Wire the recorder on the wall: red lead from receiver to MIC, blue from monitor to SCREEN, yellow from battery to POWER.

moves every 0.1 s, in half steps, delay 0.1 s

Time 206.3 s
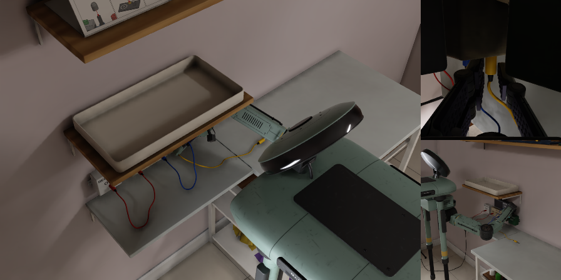C545 R468832571434568469551572548020e581816542

R504498498
R527488489e525496487
R551478479500504500500e547492474
R578480470500520496500e581494450
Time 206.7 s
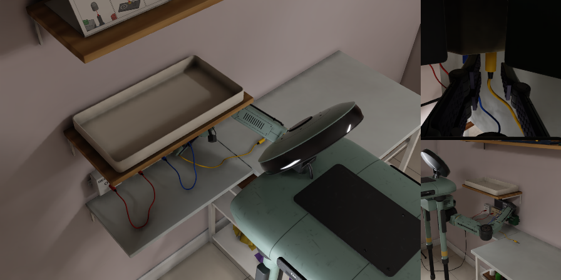C545 R471831569433568469551572547025e586815539

R592492471500536492500e600496429
R609504489501548488500e608488413
R617508514501552484505e596478413
R621510528495552480500e576466424
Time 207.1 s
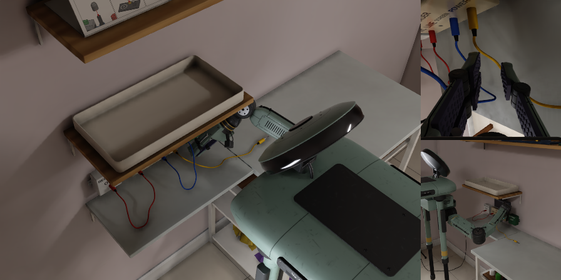C545 R488829565431571485564569535025e602814527

R624508534489552475500e561450435
R612510536483548473500e540444456
R598512539479546471500e521438479
R584516542482548467500e510430493
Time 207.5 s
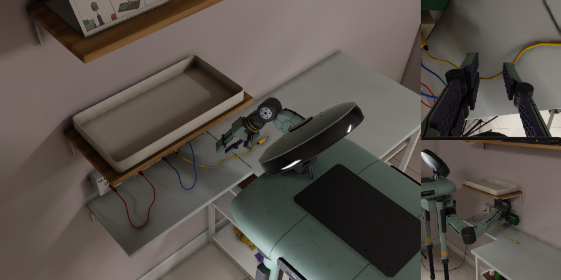C545 R513831571442581504581558504030e615806513

R572520544488550465500e500428502
R560518543494550464500
R552526543494548462500
R546526546496548462500
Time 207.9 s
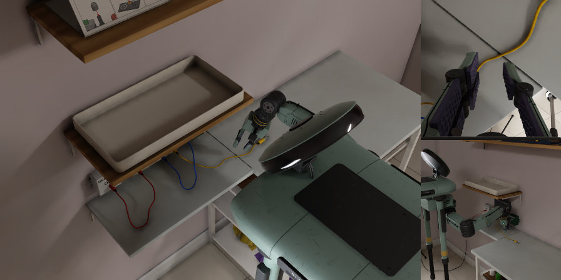C545 R530836581469594513587534465030e614788514

R546524546496546464500
R546522544498546462500e456444540
R544520542500544464500e450448542
R536514538499536470500
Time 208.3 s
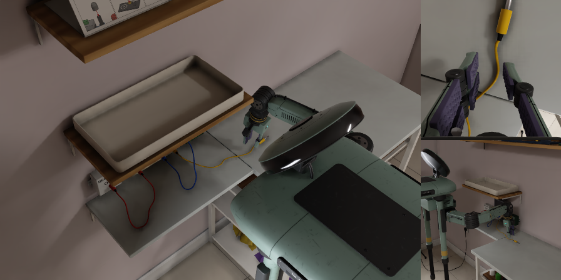C545 R538840590496599515578513439030e608780520

R527508527499526478500
R515504515499514488500
R506502504
hold
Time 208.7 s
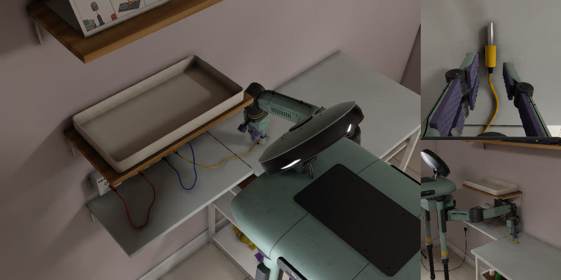C545 R544842596516598513565500424030e601775526

hold
hold
hold
R498500500
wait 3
R500514500
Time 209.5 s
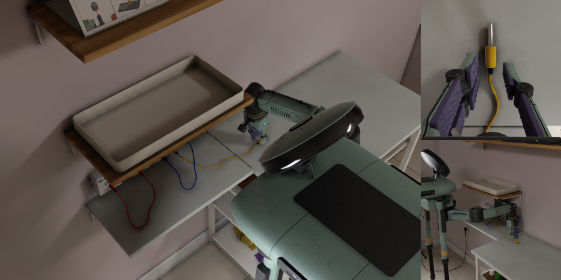C545 R544842596515598513566500425030e601775526

R502524502500498500500
R502528502
R502520500500498498470
hold
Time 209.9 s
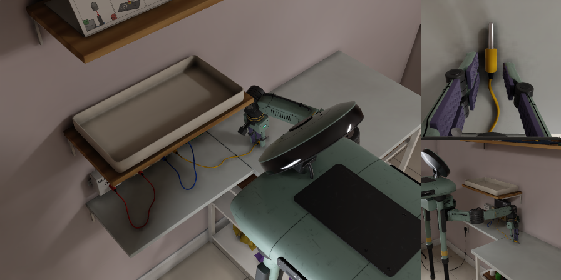C545 R544847596515598514566500425030e601777527

R498504500
R500504500500500500500
hold
hold
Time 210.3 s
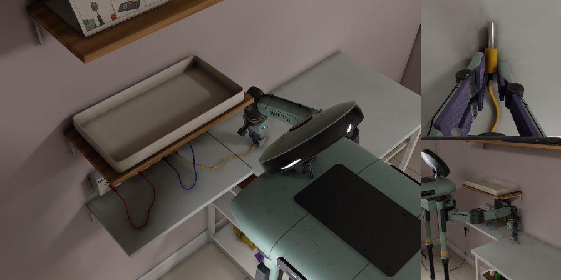C545 R544847596516598514567500425013e601777527

hold
hold
R500500498500498500500
R496482494502490504500
R487462487505478510500e523488473
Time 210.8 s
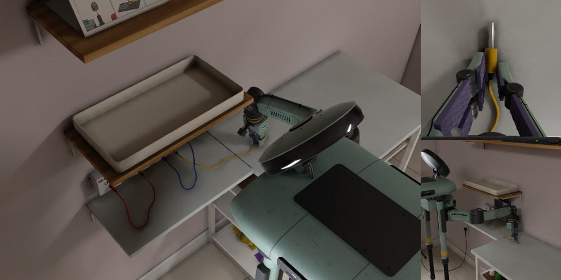C545 R544847596515598514568500426013e602777526

R473462479509462516500e536496462
R459476470511450521500e542514458
R452486468511444525500e544532458
R449486469509442528500
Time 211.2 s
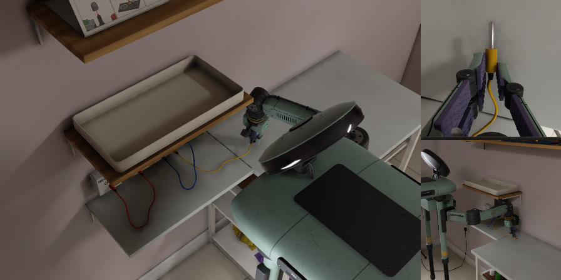C545 R537840591498597523585514449013e610779518

R447486471506444530500
R443486471504444530500
R437486469503444528500e510558495
R433484471501444528500e498554508
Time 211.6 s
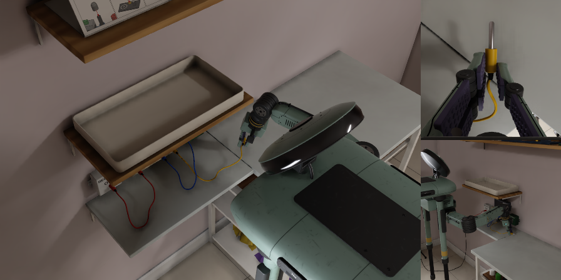C545 R528838585472593522593532483013e614789514

R431484473501442528500
R431486475499442528500
R433488477497442528500
R437488481493442526500e458552544
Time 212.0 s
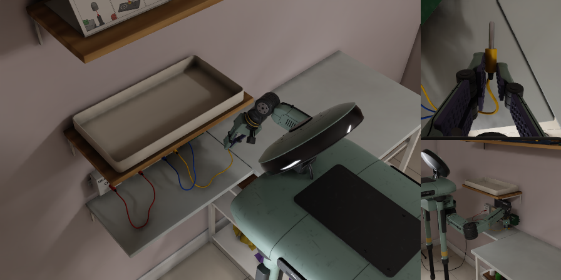C545 R514835579448585506584550520013e612801518

R440490489493444524500e445538553
R442492499493450522500e437526559
R451496514493468514500
R461498522496486506500
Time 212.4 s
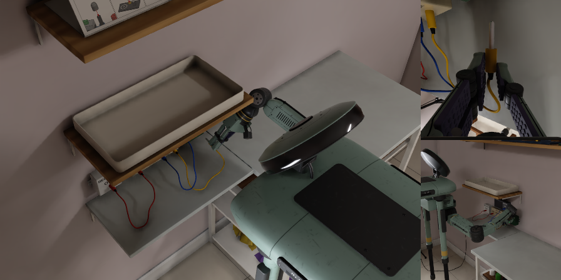C545 R501832577437575478561564546013e602809528

R477498517500496502500
hold
hold
R502500502
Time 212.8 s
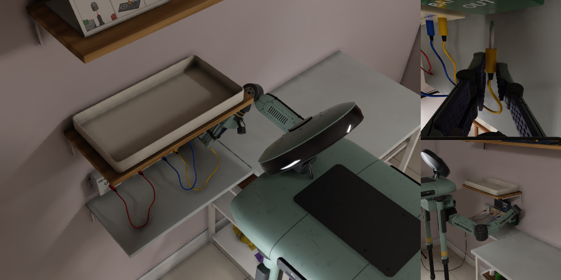C545 R496832580437573473556567549013e595810533

hold
hold
R496500506
R491500514498498498500
